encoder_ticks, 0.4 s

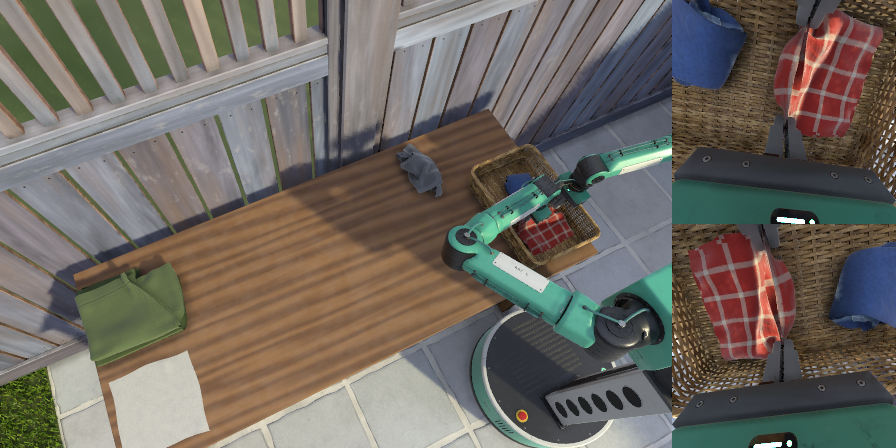R joints 80 36 -97 112 80 -73 -13, 499 -86 869, -1 15 -99, 100 0 -1, 2. L joints 82 29 -98 109 80 -74 -8, 502 40 871, -1 -13 -99, -100 -1 1, 4. Torso joints 637. Base. Camera 136 956 2326, 39 -19 -90, -43 -90 1
2958,2457,947,3326,2955,1213,1903,2,2975,2374,932,3286,2961,1209,1957,4,637,0,0,2048

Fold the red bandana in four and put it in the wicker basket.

2983,2474,965,3393,2974,1183,1949,0,3004,2385,946,3351,2982,1184,2005,0,636,0,0,2048
